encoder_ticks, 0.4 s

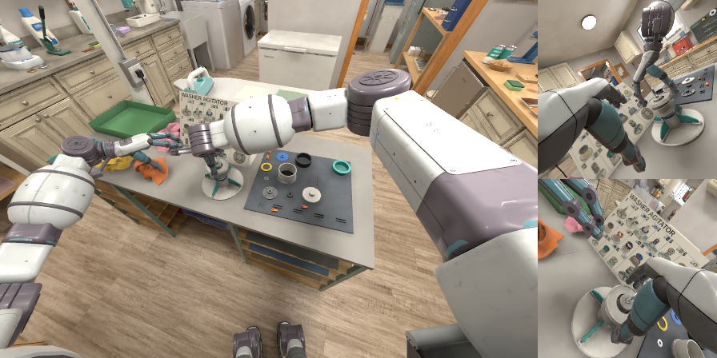R joints 99 13 -105 97 43 -75 97, 684 155 139, 0 1 -100, 100 0 0, 105, tips 22 -5 153, 34 120 154, 9 121 154. L joints 40 46 -14 79 117 -69 -75, 717 345 174, 22 -55 -80, -31 74 -60, 119, tips 21 14 152, 30 -130 154, 6 -130 154. Torso joints 533. Base. Head -6 52. Camera 148 -8 702, 61 -7 -79, -11 -99 0
3171,2199,849,3156,2539,1197,3149,105,22,-5,153,34,120,154,9,121,154,2502,2569,1886,2946,3378,1261,1195,119,21,14,152,30,-130,154,6,-130,154,533,0,0,2048,1977,2643

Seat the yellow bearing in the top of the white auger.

3203,2211,866,3179,2575,1180,3136,105,21,-5,153,34,121,154,9,121,154,2501,2568,1886,2945,3378,1261,1194,119,21,14,152,30,-130,154,6,-130,154,533,0,0,2048,1977,2643
